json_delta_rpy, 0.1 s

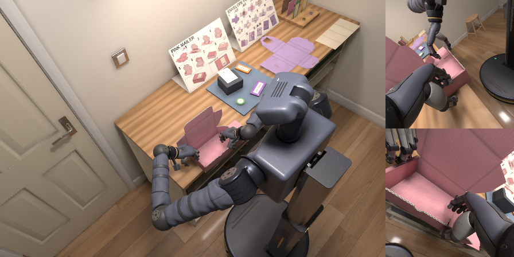R 369 -47 875, 0 7 -100, 100 -1 0, 56, tips 15 12 124, 21 82 125, 4 82 125, -13 83 122, -27 85 109. L 419 165 899, -11 -8 -99, 18 98 -10, 34, tips 15 -23 124, 21 -71 125, 4 -73 126, -12 -71 121, -27 -73 109. Base. Camera -182 535 2184, 48 -33 -82, -68 -73 -11

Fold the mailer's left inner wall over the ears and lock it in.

{"right": {"position": {"x": 0.4, "y": -0.2, "z": 0.2}, "rotation": {"roll": 0.1, "pitch": -0.1, "yaw": 0.2}, "grip": 0.57, "thumb": {"thumb_x": 1.2, "thumb_y": -0.8, "thumb_z": 0.0}}, "left": {"grip": 0.38}}
